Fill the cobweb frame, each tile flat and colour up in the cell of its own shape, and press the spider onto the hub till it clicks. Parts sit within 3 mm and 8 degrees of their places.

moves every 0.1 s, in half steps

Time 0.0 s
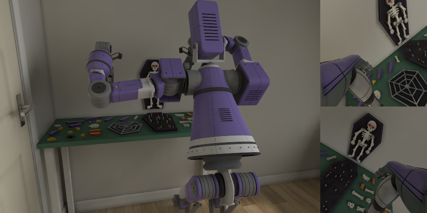C514 R539534574500600500488500599096t515488623i521606624m504606625r487607622e613487577 L428542557500600500512500401096t515512623i521394624m504394625r487393622e435541477

hold
Lm500502500
Li498500500m500519499r500511501
Li496500500m500544485r500542494
Li495500500m502554462r502563467
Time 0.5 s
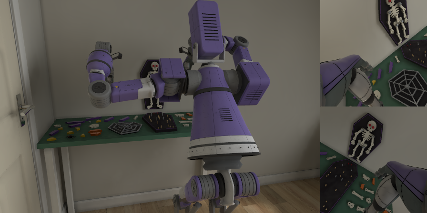C514 R539534574500600500488500599096t515488623i521606624m504606625r487607622e613487577 L428542557500600500512500401091t515512623i519395624m504418622r487412622e435541477

Lm502539457r503549448
Li498500500m502516471r502521457
Lr501502478
Lm500501494r500499492
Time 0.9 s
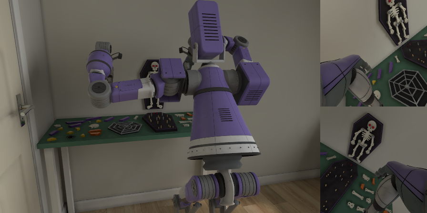C514 R539534574500600500488500599096t515488623i521606624m504606625r487607622e613487577 L428542557500600500512500401072t515512623i515395624m506457579r490460569e435541477

Lm500500495
Rm500498500 Lr500500499
Ri498500500m500481499r500489501
Ri496500500m500456485r500458494
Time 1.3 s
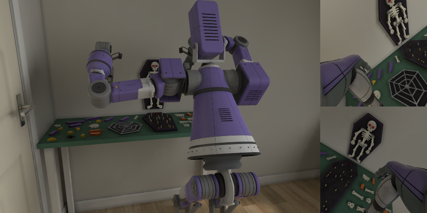C514 R539534574500600500488500599096t515488623i521606624m504600625r487604622e613487577 L428542557500600500512500401072t515512623i515394624m506457574r490460566e435541477

Ri495500500m502446462r502437467
Rm502461457r503451448
Ri498500500m502484471r502480459
Rr501497481
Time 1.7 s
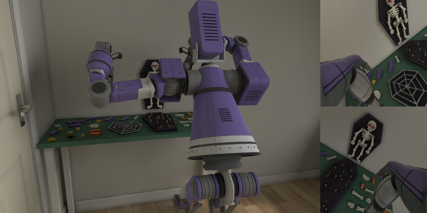C514 R539534574500600500488500599071t515488623i516604624m506544581r490540574e613487577 L428542557500600500512500401072t515512623i515394624m506457574r490460566e435541477

Rm500499494r500499493
Rm500500495r500500495
R500494500e496508509 L500494500e498506510
R501478498r500501498e489514519 L501478498e496508524
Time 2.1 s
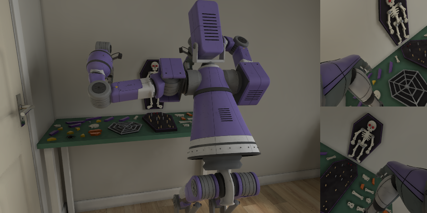C514 R539533574500600500488500599072t515488623i515606624m506544575r490540567e612488578 L428541557500600500512500401072t515512623i515394624m506457574r490460566e435541477

R500464500502500501500e484508521 L500462500502500501500e497500531
R500460500e486496516 L500458500e498490530
R500464500500500500500e489494510 L500464500500500500500e498488530
R499480502498500499500e491504511 L499482502498500499500e500498529
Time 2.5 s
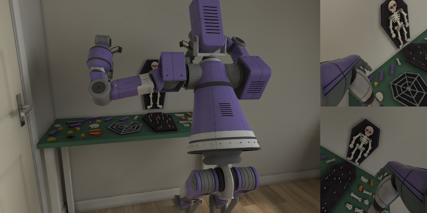C514 R539526574500600501488499599072t515488623i515606624m506544574r490540566e610488581 L428533557500600501512501401072t515512623i515394624m506457574r490460566e435540484

R499496502e491512509 Le501508522
hold
hold
hold
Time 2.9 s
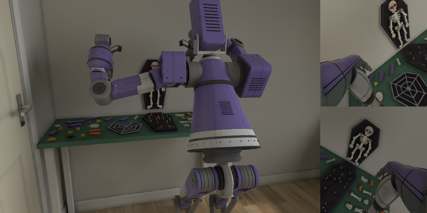C514 R539525574500600500488500599072t515488623i515606624m506544574r490540566e609490582 L428533557500600500512500401072t515512623i515394624m506457574r490460566e435541487

hold
hold
R501504498495500502500
R502510495488502503500e511504500
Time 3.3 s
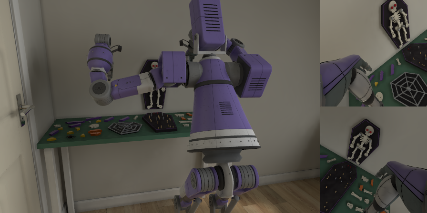C514 R539525574499600499487501599072t515488623i515606624m506544574r490540566e609490582 L428532557500600500512500401072t515512623i515394624m506457574r490460566e435541487

R507518490480504506500e523508502
R507524484472504509500e528512502
R510530478464506512500e540518503
R511530470453512516500e548520500
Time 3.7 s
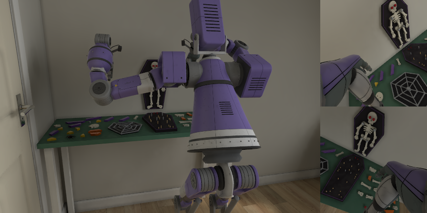C514 R541530569491596475491524597072t515488623i515606624m506544574r490540566e615492583 L428532557500600500512500401072t515512623i515394624m506457574r490460566e435541487

R511528461444516521500e555526499
R507520455436520524500e561530497
R505508450429526527500e570532492
R503494451420534532500e575538485
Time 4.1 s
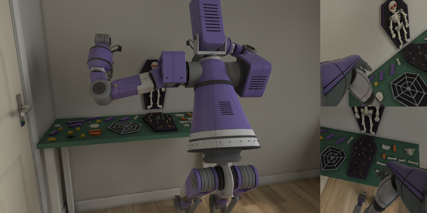C514 R541533557468570437498566575072t515488623i515606624m506544574r490540566e628498582 L428532557500600500512500401072t515512623i515394624m506457574r490460566e435541487

R497474457414542534500e580538479
R495454472407550535500e583542472
R494436495400558536500e586546464
R497420527392568539500e588550456
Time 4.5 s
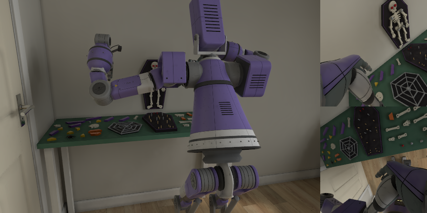C514 R538519553429507430494598516072t515488623i515606624m506544574r490540566e645507577 L428532557500600500512500401072t515512623i515394624m506457574r490460566e435541487

R504416563391574538500e586546447
R521420604384582538500e584544435
R544436641382586537500e582540425
R572466666383590535500e574538419
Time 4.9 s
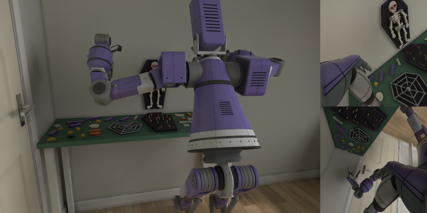C514 R544502579412452502457576452072t515488623i515606624m506544574r490540566e663516564 L428532557500600500512500401072t515512623i515394624m506457574r490460566e435541487

R606506684380594533500e569532410
R641548684377596534500e561526405
R669590664378596533500
R689626630380596532500
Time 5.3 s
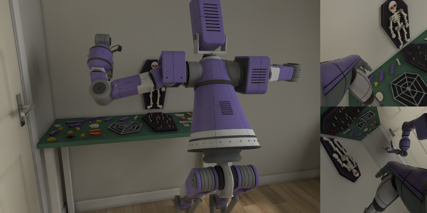C514 R571512616449473581414520453072t515488623i515606624m506544574r490540566e676521544 L428532557500600500512500401072t515512623i515394624m506457574r490460566e435541487

R697636583387590532500
R698634543391588536500
R679616502402580541500
R662606472410578545500e515496419
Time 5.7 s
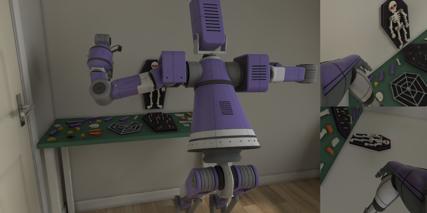C514 R614543627505542591403480515072t515488623i515606624m506544574r490540566e682521524 L428532557500600500512500401072t515512623i515394624m506457574r490460566e435541487

R638594448418572544500e510500425
R611584429426566541500e504502432
R591572420434560540500
R570564418440554536500
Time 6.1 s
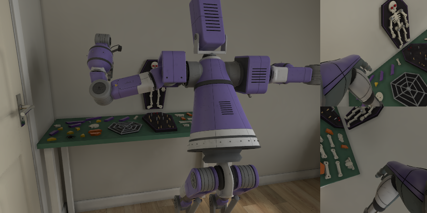C514 R641565609518590540437479575072t515488623i515606624m506544574r490540566e683521509 L428532557500600500512500401072t515512623i515394624m506457574r490460566e435541487

R551552420448548533500
R535536428456540529500e496502461
R525526439464532526500e495506467
R516516455473526521500e496502474
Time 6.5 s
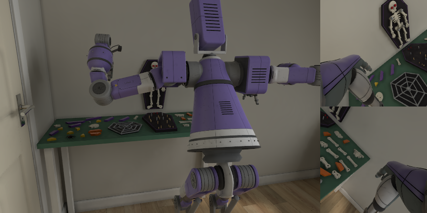C514 R648573594505600508463494593072t515488623i515606624m506544574r490540566e683521499 L428532557500600500512500401072t515512623i515394624m506457574r490460566e435541487

R510510467480520515500e497500481
R505504478487512509500
hold
hold
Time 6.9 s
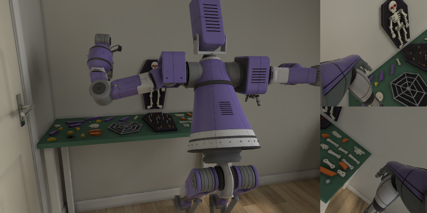C514 R649574589500600500471500596072t515488623i515606624m506544574r490540566e682521497 L428532557500600500512500401072t515512623i515394624m506457574r490460566e435541487

hold
hold
L501502503
L502502505
L500504509499500497500
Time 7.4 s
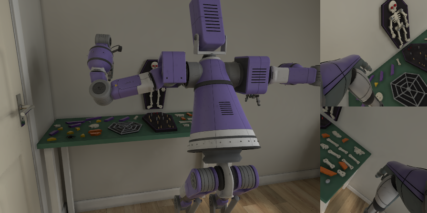C514 R649574590500600500471500596072t515488623i515606624m506544574r490540566e682521497 L429533558500600500512500401072t515512623i515394624m506457574r490460566e435541487

L502506514500500496500e499502506
L502508521501500494500e500506511
L504510526502500495500e500504515
L504514530501500494500e499502517
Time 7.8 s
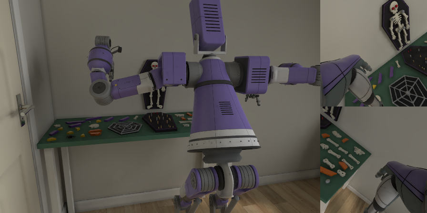C514 R649574590500600500470500596072t515488623i515606624m506544574r490540566e682521497 L429534562504600501512500401072t515512623i515394624m506457574r490460566e434541489

L505516533501500494500e499502517
L507516538501500492500e498502519
L507518543501500492500e498500523
L508520545500500491500e499502522
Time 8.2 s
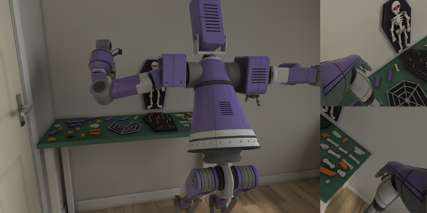C514 R649573590500600500470500596072t515488623i515606624m506544574r490540566e682521497 L431538571510599501512499401072t515512623i515394624m506457574r490460566e434541493

L509524548500498491500e499500522
L510526551500498491500e499500522
L510526551500498491500e499500526
L509526552500496491500e500500524
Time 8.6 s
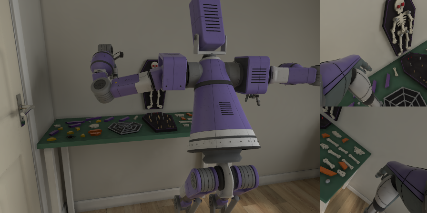C514 R649574590500600500470500596072t515488623i515606624m506544574r490540566e682521497 L433544581517599500514497401072t515512623i515394624m506457574r490460566e433540498

L509530552499494493500e500498524
L507530552500494496500e500496524
L506532551500494496500
L504534550498494495500
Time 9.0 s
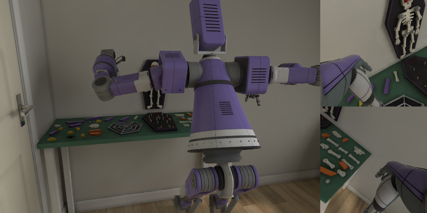C514 R649574590500600500470500596072t515488623i515606624m506544574r490540566e682521497 L434550592521598499518495402072t515512623i515394624m506457574r490460566e433539504

L501536547497492497500e500490524
L497538545496492498500e499484517
L493536541498490499500e499482517
L490536537497488501500e499482517
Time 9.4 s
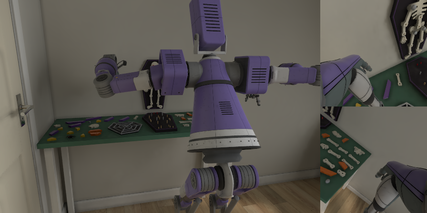C514 R649573590500600500470500596072t515488623i515606624m506544574r490540566e682520497 L434558602523597498524492403072t515512623i515394624m506457574r490460566e433536509

L484538535498488504500e499482517
L479538528498488504500e499484513
R501500498 L474536523498486504500e499480513
L469534519498486505500e499480506
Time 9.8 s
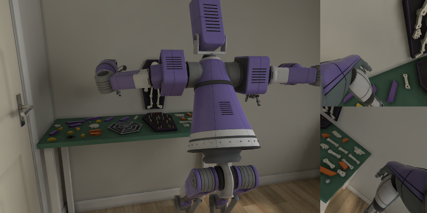C514 R649574589500600500470500596072t515488623i515606624m506544574r490540566e682521497 L430565607521598498532491406072t515512623i515394624m506457574r490460566e433533512

L465532515499486506500e499484506
L461534509499486508500e499484508
L458530505499486508500e498482504
L455526502499486508500e499482502
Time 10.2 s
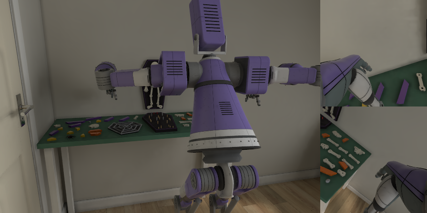C514 R649574589500600500470500596072t515488623i515606624m506544574r490540566e682521497 L420572609516599499543492410072t515512623i515394624m506457574r490460566e433529514

L454526499499486508500e500484500
L451524496500488509500e499484497
L453520492500488509500e498486499
L454516490500488509500e499488497
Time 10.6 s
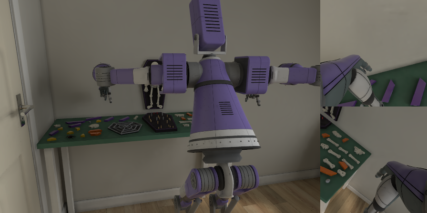C514 R649574589500600500470500596072t515488623i515606624m506544574r490540566e682521497 L410577608510600500552495415072t515512623i515394624m506457574r490460566e433526514

L457514489499488508500e500490500
L457512487499490508500e500490496
L460512486500492509500e498490495
L465508486501492507500e498490495
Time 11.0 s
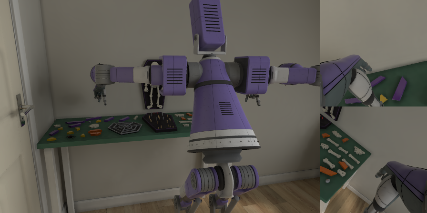C514 R649574589500600500470500596072t515488623i515606624m506544574r490540566e682521497 L400580605504600500558498419072t515512623i515394624m506457574r490460566e433524514

L470506489500492504500e500492496
L474506490500494504500e499498502
L477506492500496504500e499498502
L484504493500496504500e499494497
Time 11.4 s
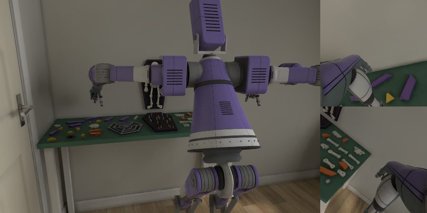C514 R649574589500600500470500596072t515488623i515606624m506544574r490540566e682520497 L395581603501600500562499421072t515512623i515394624m506457574r490460566e433523513

L489502495
L495500498
hold
L500500500
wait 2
